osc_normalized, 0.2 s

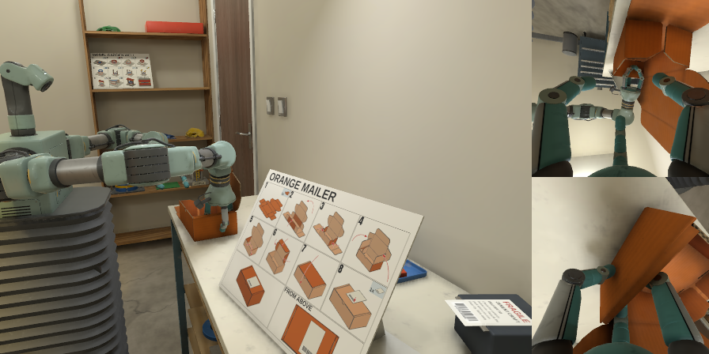R 566 -121 35, 0 21 -98, -13 97 21, 4, tips 0 -16 145, 6 5 143, -5 5 142. L 440 110 143, 23 -84 -49, 72 48 -50, 87, tips 0 59 147, 41 -24 147, -42 -24 147. Base. Camera 408 -1239 451, 26 94 -23, 96 -27 -2

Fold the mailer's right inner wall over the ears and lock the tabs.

[0.000, 0.000, 0.000, 0.000, 0.000, 0.000, 1.00, 0.000, 0.000, 0.000, 0.000, 0.000, 0.000, 0.000, 0.000, 0.000, -0.054, -0.116, 0.048, 0.083, 0.057, 0.093, 0.04, 0.000, -0.038, 0.001, -0.040, 0.021, 0.000, 0.036, 0.022, 0.000, 0.000, 0.000, 0.000]
